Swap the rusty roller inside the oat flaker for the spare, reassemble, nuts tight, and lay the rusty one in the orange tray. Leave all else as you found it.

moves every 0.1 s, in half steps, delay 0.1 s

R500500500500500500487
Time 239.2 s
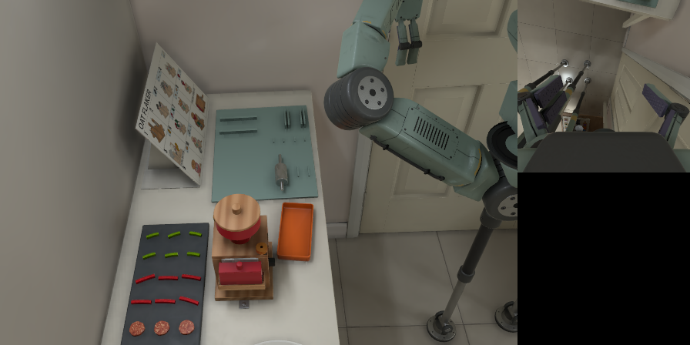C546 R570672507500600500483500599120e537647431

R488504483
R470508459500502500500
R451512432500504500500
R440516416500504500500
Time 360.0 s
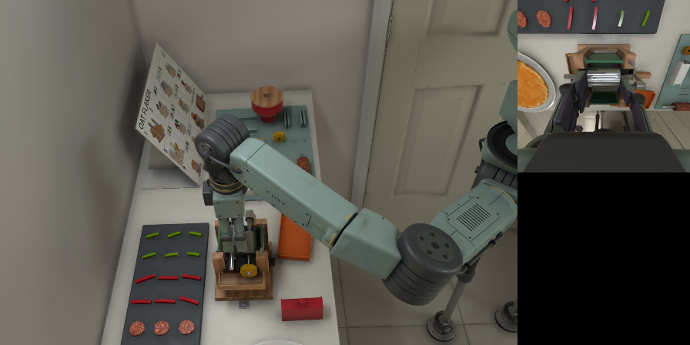C546 R479707407500600500500500600053e552669360

R502522499
R500536500
R500530500
R500516500
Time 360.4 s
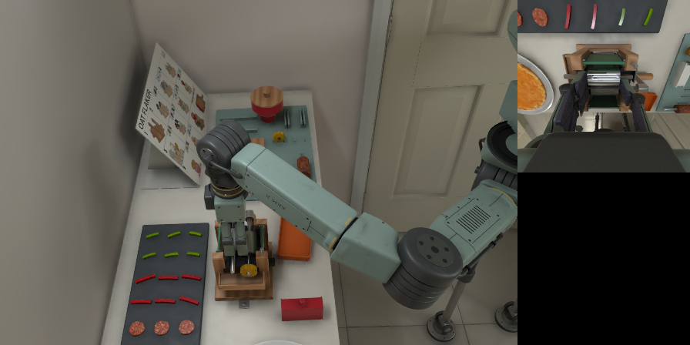C546 R479713407500600500500500600053e552672359

hold
hold
R500502500500500500510
R500502500500500500509
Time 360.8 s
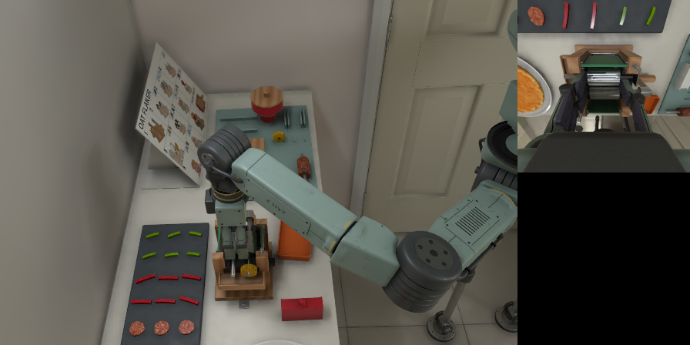C546 R479714407500600500500500600053e553672358

hold
hold
R500488500
R500468500
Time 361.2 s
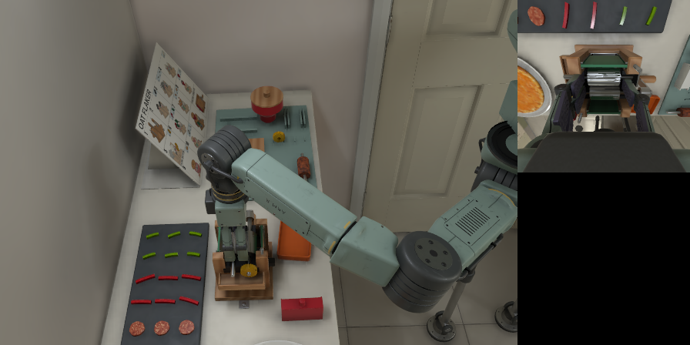C546 R479714407500600500500500600063e553672358

R504456513
R510460539
R516474570500498500461
R520488596
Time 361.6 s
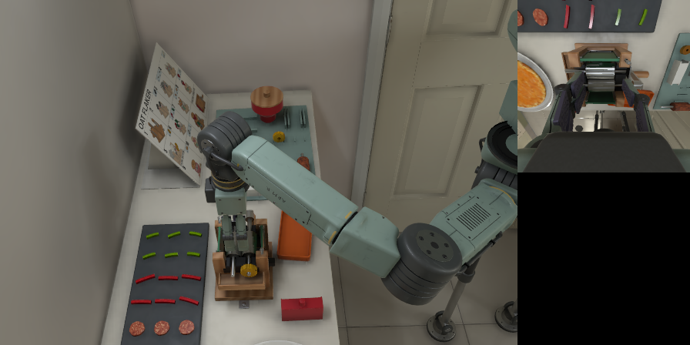C546 R480706412500600500500500600063e551667362

R524498610
R526504615
R526508614
R527512617
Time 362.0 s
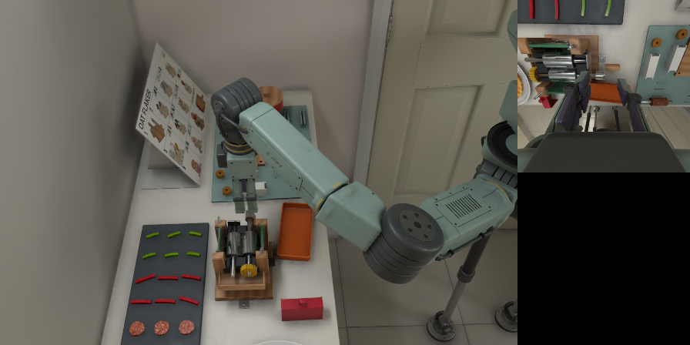C546 R485706434500600500499500600037e544665371

R527514617
R526516615
R526518614
R526520615
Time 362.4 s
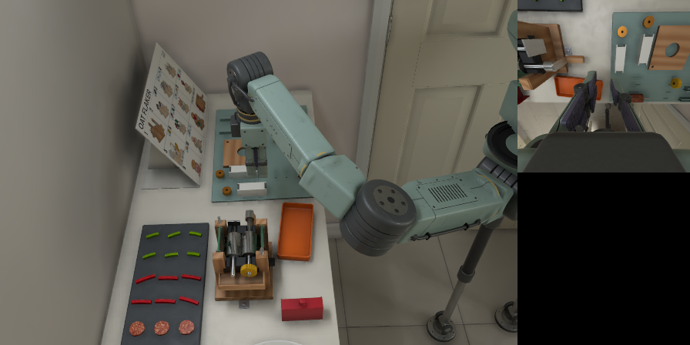C546 R490709458500600499499501600024e536665384

R524522616
R524524614
R524526610502498499500
R527530613e479504586
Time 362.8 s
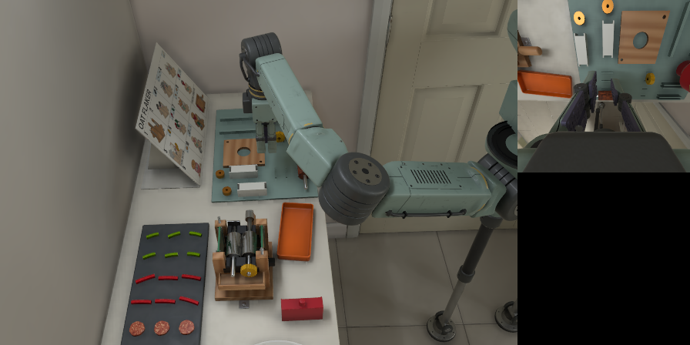C546 R496714481500600499499501600024e529666402

R524534608
R523540604
R518546582
R511546549
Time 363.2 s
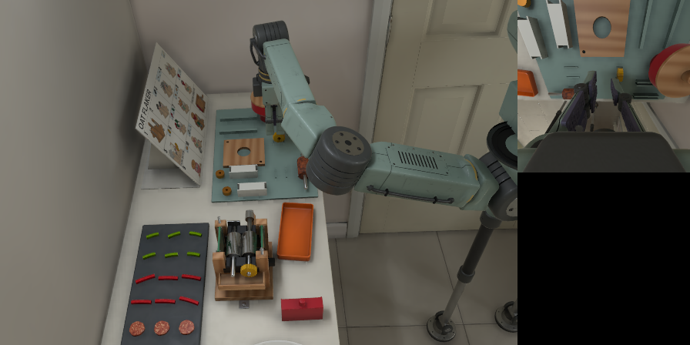C546 R501721503501600500498500600024e526669419

R504536520
hold
hold
hold
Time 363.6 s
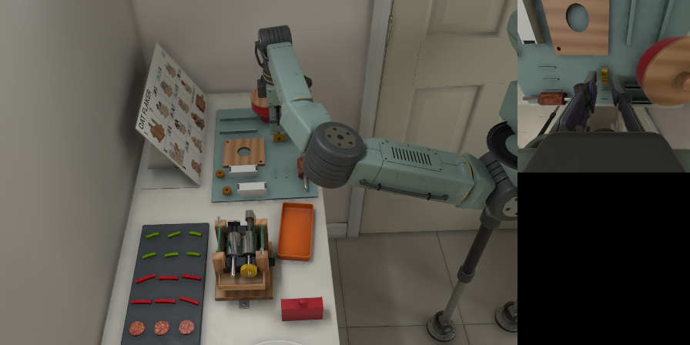C546 R502727508500600500498500600024e526671421

R500500500
R500504500
R503512501500498500500
R503520501
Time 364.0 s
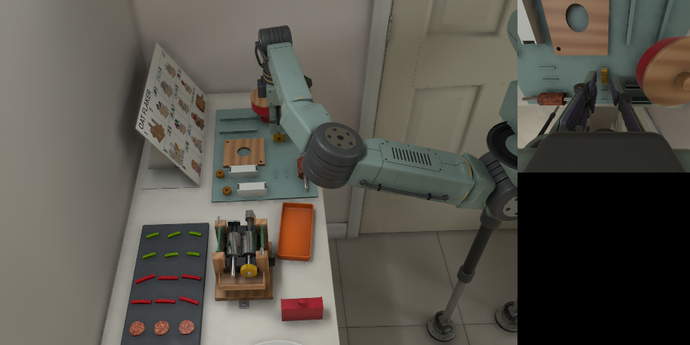C546 R502727508500600500498500600024e525671420

R503522501
R501520502
R500516500
R500512500
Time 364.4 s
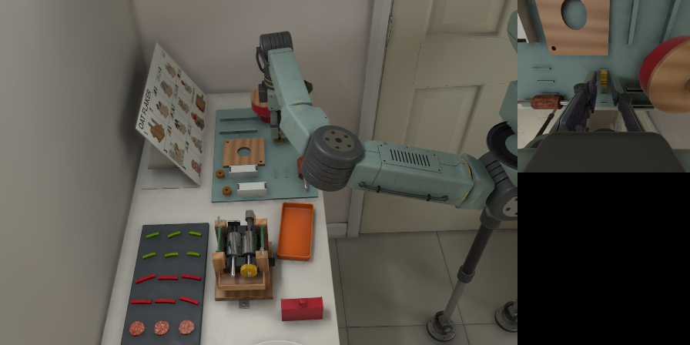C546 R502732508500600500497500600024e525673420

hold
hold
R500500500500500500477
hold
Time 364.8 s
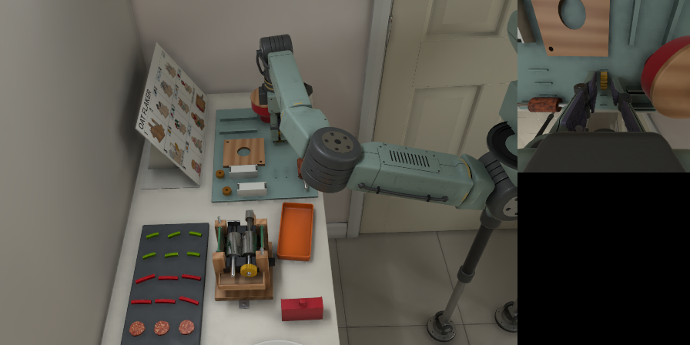C546 R502733508500600500497500600023e525673420

hold
hold
hold
hold
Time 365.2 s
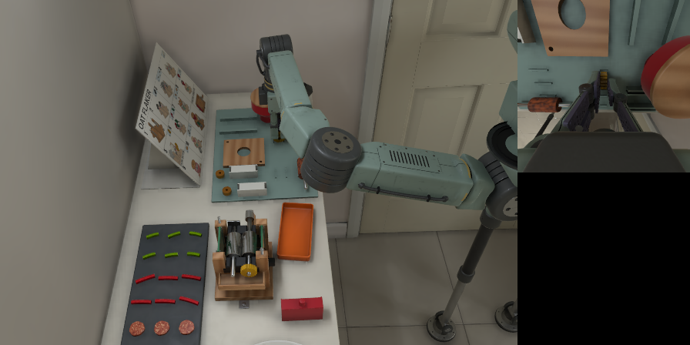C546 R502733508500600500497500600012e525673420

hold
hold
hold
hold
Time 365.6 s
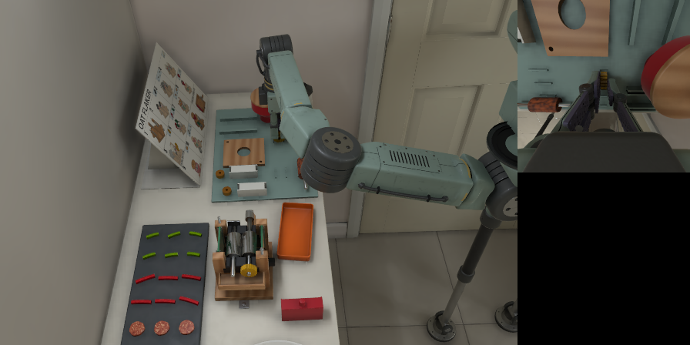C546 R502733508500600500497500600012e525673420

R500486500
R499468496
R496440482
R492422463
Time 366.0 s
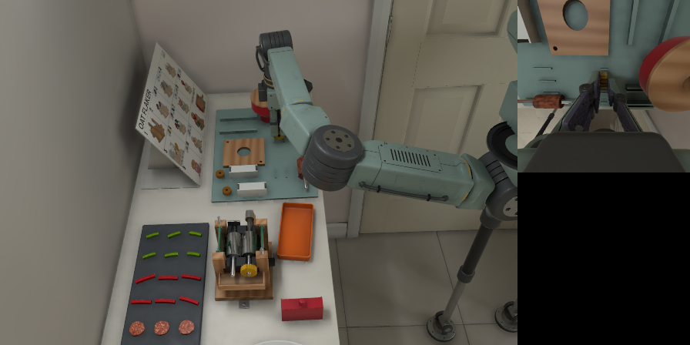C546 R502727507500600500497500600012e526671419

R486418435
R483426413
R478438398
R479448393
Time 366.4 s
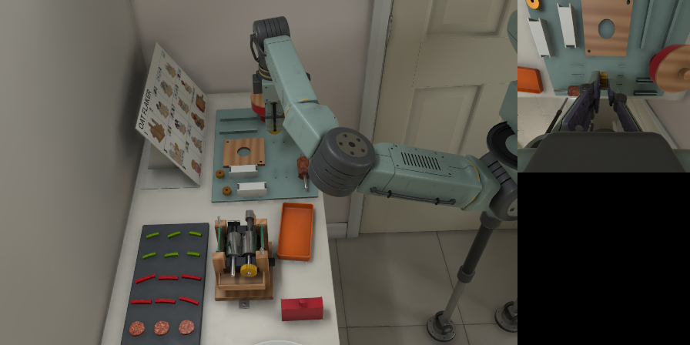C546 R498711491500600501497499600012e529664406

R478454392498502501500
R478458392
R476462390
R474466386
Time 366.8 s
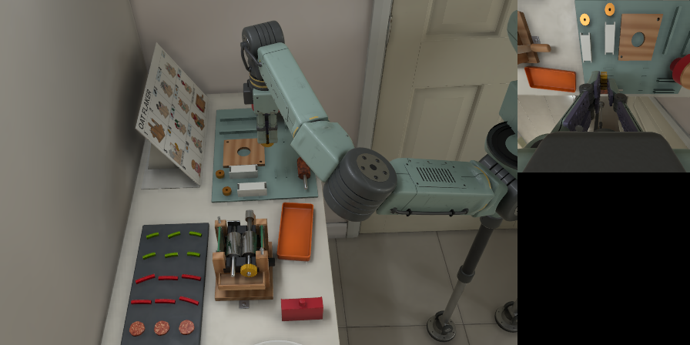C546 R494702468499600500498500600012e535661390

R477468388
R476470386
R476472386
R476474384
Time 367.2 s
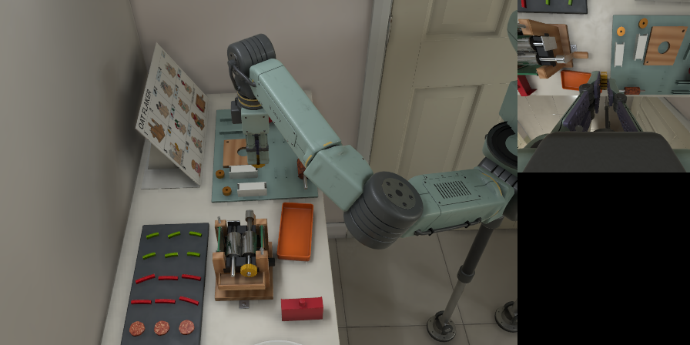C546 R489696445500600501498499600012e542661376

R476478384e537496451
R476482386e533496458
R476486386498502501500e533500460
R476492384
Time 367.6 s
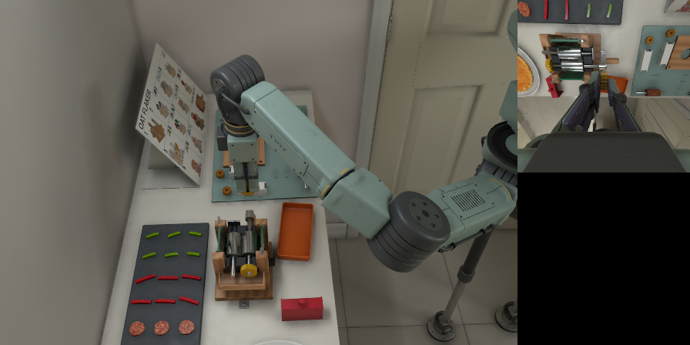C546 R484692421500600500499500600012e550661367

R475500382
R476510384
R478530392
R479552402
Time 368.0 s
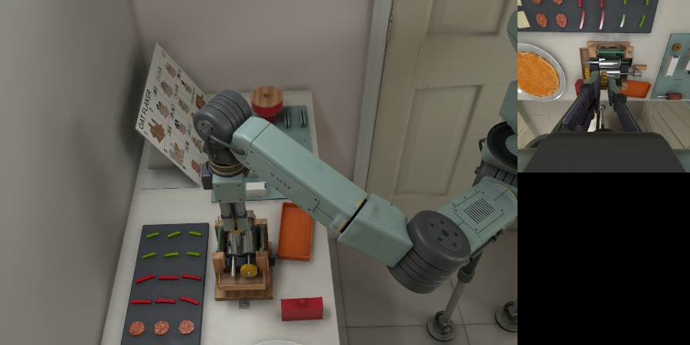C546 R479694398500600500499500600012e555664360

R485578425
R489592451500502500500
R495582478
R498560492
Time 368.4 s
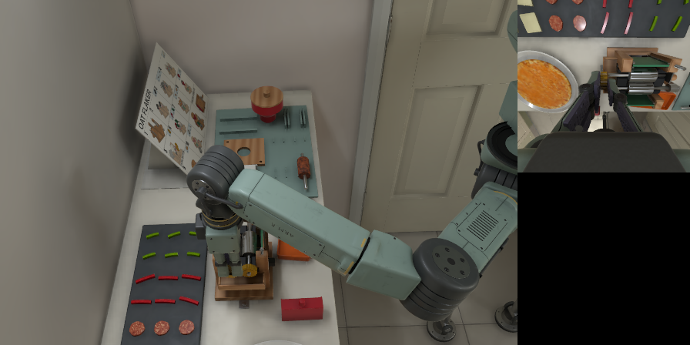C546 R477711386500600500500500600012e558673354

R500530500
hold
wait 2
R503498501
R503498503
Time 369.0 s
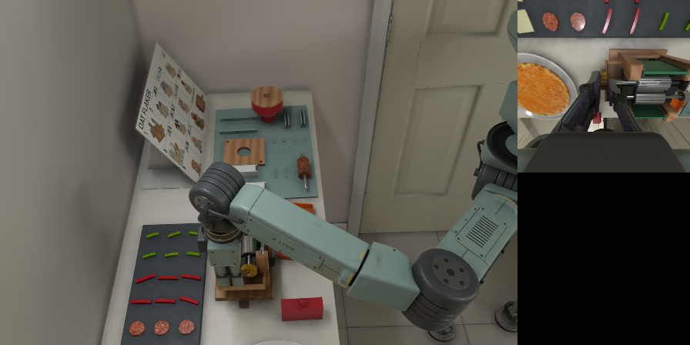C546 R477715386500600500500500600012e558675353

R503498510
R500500515
R500500519
R499500517
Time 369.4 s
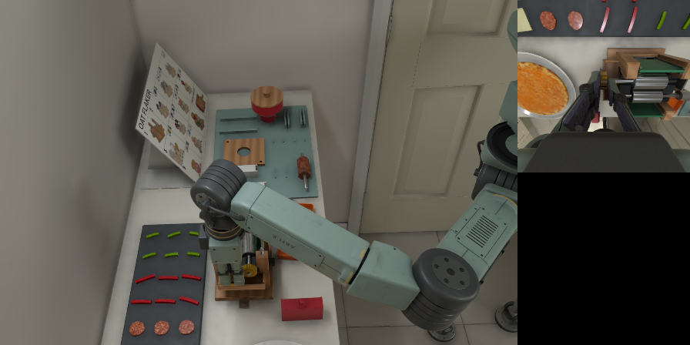C546 R477714388500600500500500600012e557675353

hold
R499500504
hold
hold
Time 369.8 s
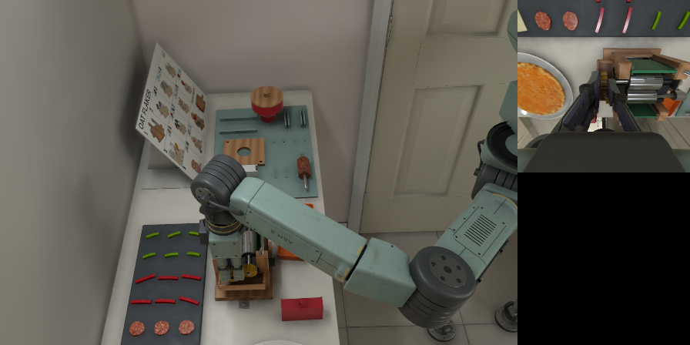C546 R477714390500600500500500600012e557675354

R501500508
R500500515
R500500519
R499500517
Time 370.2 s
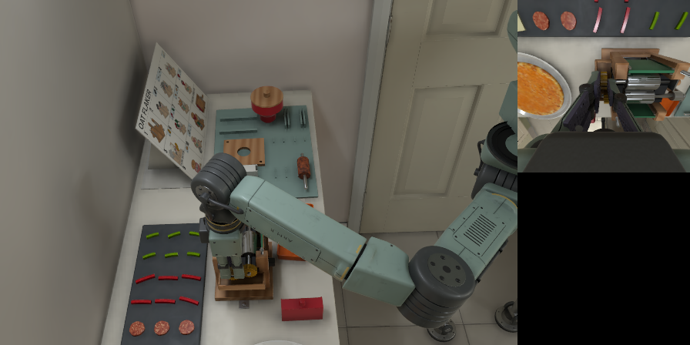C546 R477714392500600500500500600012e556675354

R499500511
R501500508
R501500508502500499500
hold
R500500506
R501500502
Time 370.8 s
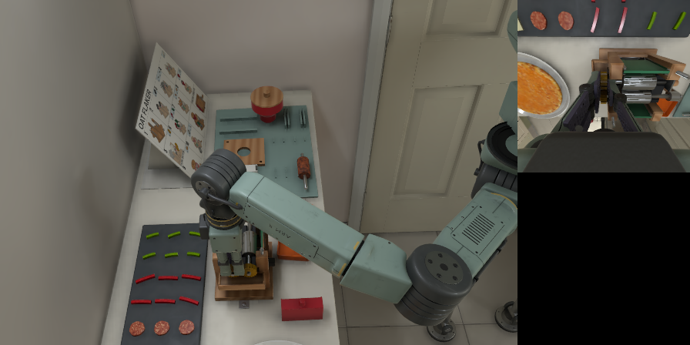C546 R477714393500600499499501600012e556675355

R501500496
R501500496
hold
hold
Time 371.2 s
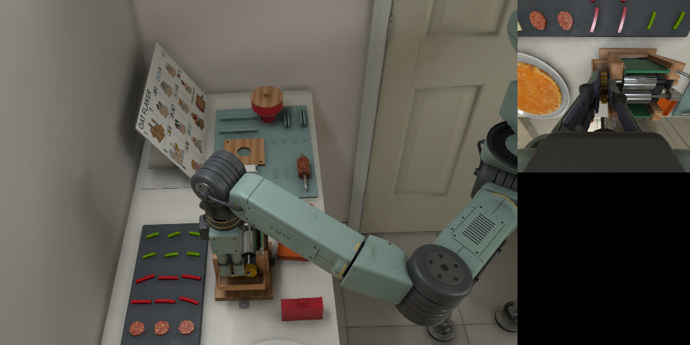C546 R477714392500600500500500600012e556675354

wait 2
R501500497
hold
R499500498
hold
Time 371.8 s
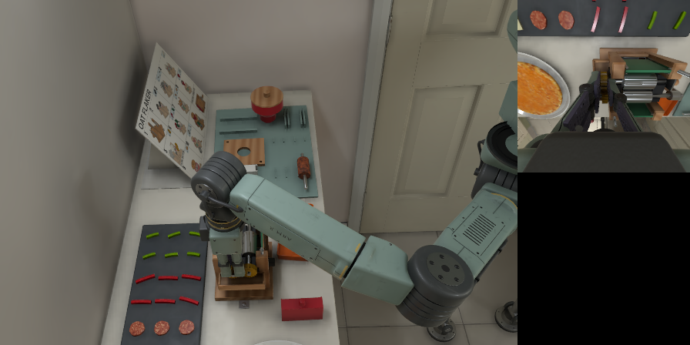C546 R477714392500600500500500600012e556675354

hold
R500500500500500500512
hold
hold
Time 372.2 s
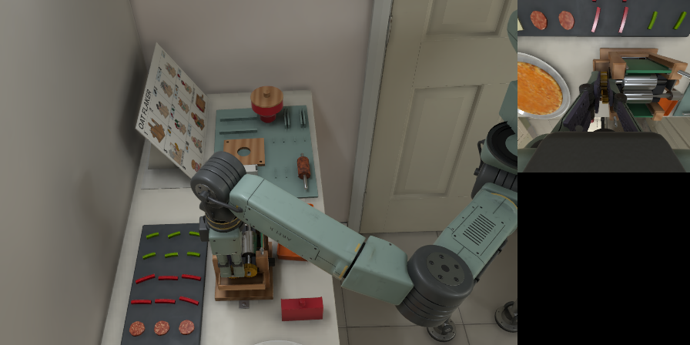C546 R477714392500600500500500600015e556675354

hold
R504500499
R518500496
R532500494
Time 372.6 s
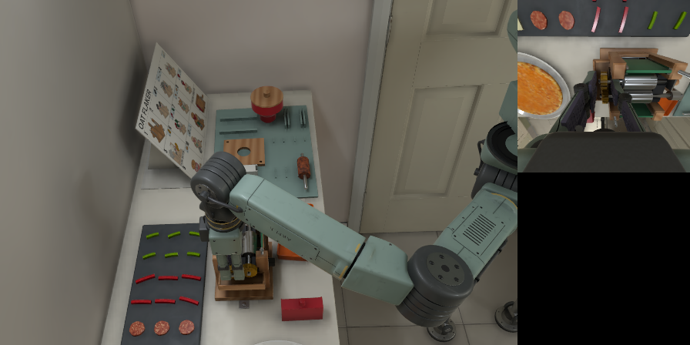C546 R478714392500600500500500600024e557675353

R527500493
R513498496
R503496497
R499492498
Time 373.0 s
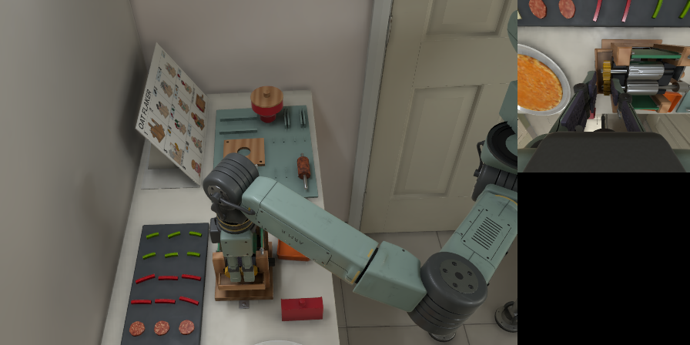C546 R482714391500600500500500600024e560675351

R500474500
R499456504
R501452523
R502460547
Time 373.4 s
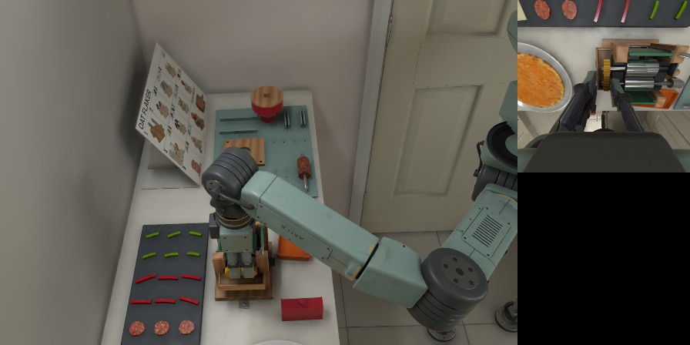C546 R482708391500600500499500600024e559671353

R503474581
R504486604498498501512
R502502613
R503510615
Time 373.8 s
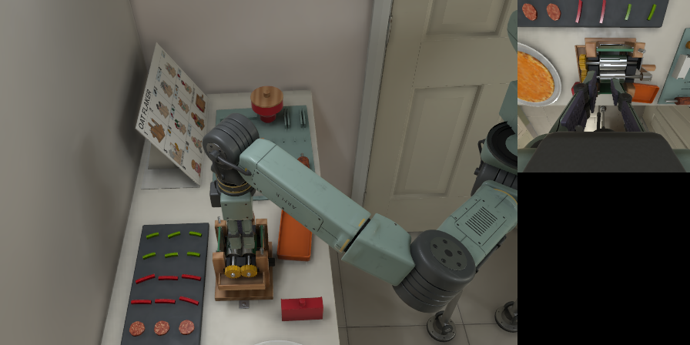C546 R483703408500600499499501600028e553668360

R503516615502500499500
R505518614
R503524608
R503532608
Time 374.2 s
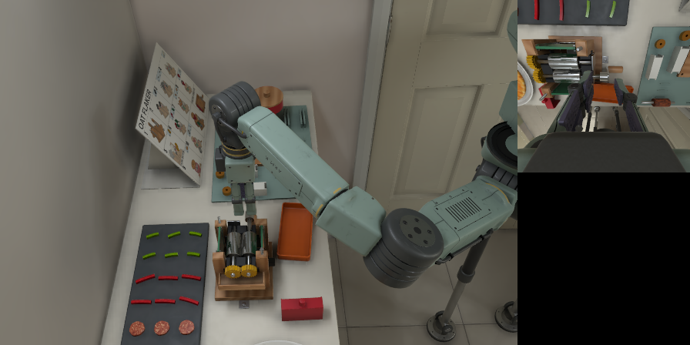C546 R483707431500600500499500600036e543668370

R502540606
R504546604500498500500
R504558593
R502568579
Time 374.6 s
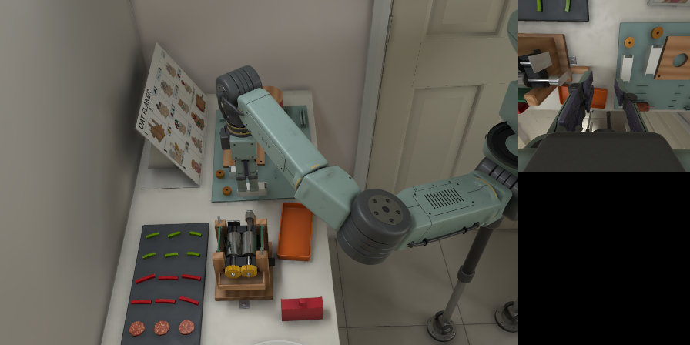C546 R484715453500600499498501600036e535671383

R502568552
R501556523503500501500
R501532504
hold
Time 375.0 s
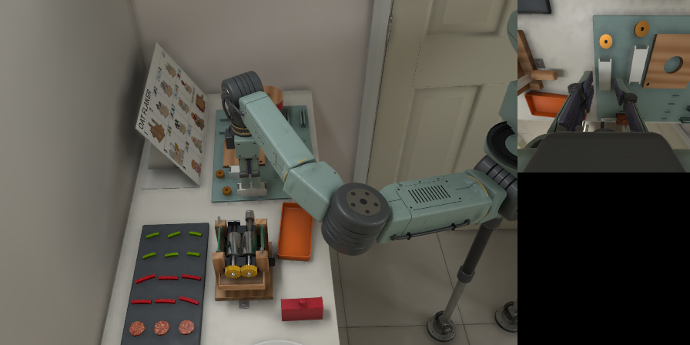C546 R484728462500600500498500600036e532676386

hold
hold
hold
hold
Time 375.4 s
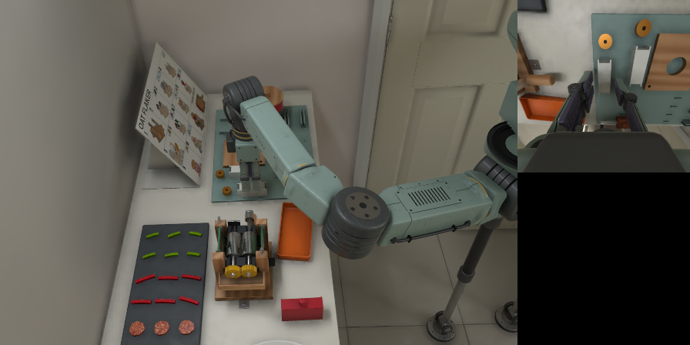C546 R484729462500600500498500600036e532676386

R499500503
hold
hold
hold
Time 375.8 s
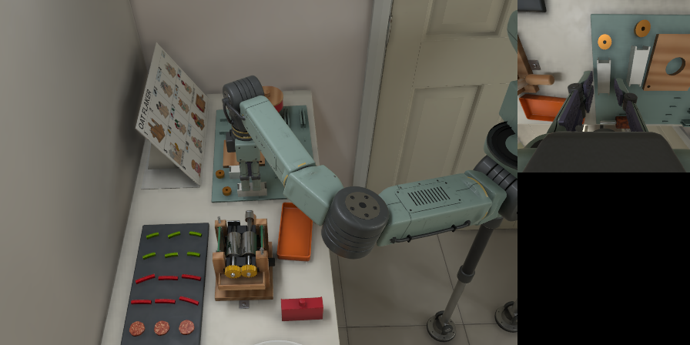C546 R484729463500600500498500600036e532676386

R500518500
R500536500
R500536500
R499520498
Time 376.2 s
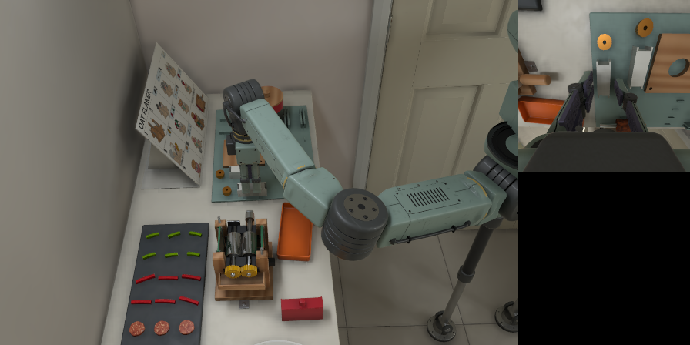C546 R484733463500600500498500600036e531679386

hold
R500502500
hold
R501500502500500500477
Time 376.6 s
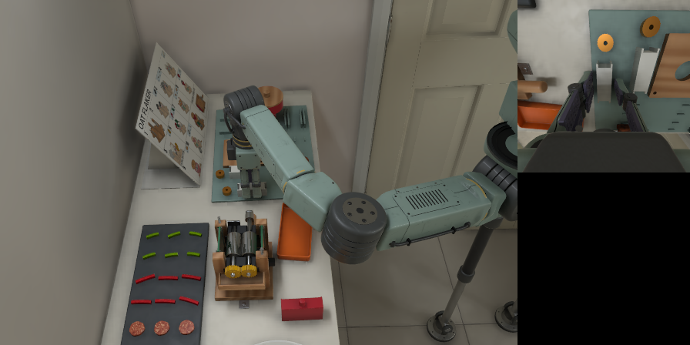C546 R484735462500600500498500600036e531679385

R500500500
hold
hold
hold
